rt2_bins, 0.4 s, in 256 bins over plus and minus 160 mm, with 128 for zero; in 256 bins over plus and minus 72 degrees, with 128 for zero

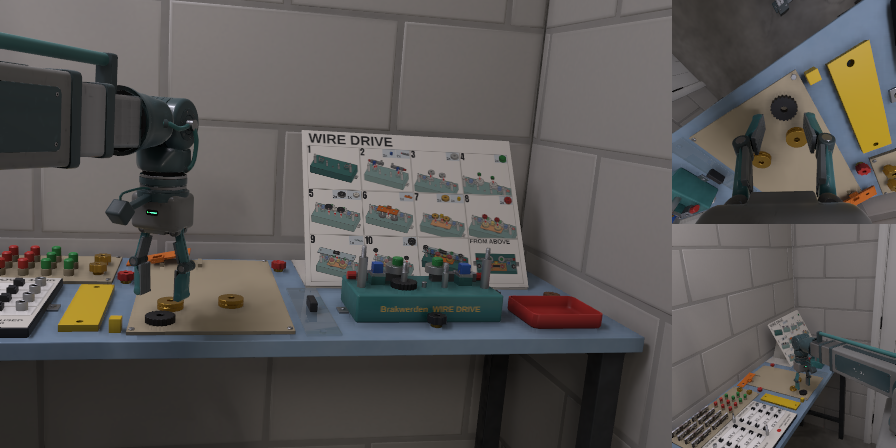R 538 -262 50, 0 0 -100, 49 87 0, 50. Base. Camera -416 -306 331, 96 -20 -19, -19 -98 6

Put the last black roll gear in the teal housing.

0 128 128 114 128 128 134 123 128 128 128
